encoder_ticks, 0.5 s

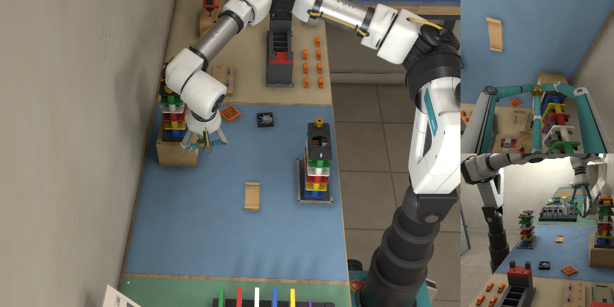R joints 106 24 -105 84 -92 97 -103, 578 -123 175, 11 -35 -93, 93 -29 22, 16, tips 0 -14 198, 12 7 199, -14 8 199. Torso joints 383. Base. Camera 435 868 1283, 5 -65 -76, -100 -4 -2
3256,2322,849,3007,1000,3147,872,16,0,-14,198,12,7,199,-14,8,199,383,0,0,2048

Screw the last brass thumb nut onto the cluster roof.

3325,2335,843,3173,1173,3210,1254,2,0,-6,196,1,2,195,-1,1,194,383,0,0,2048
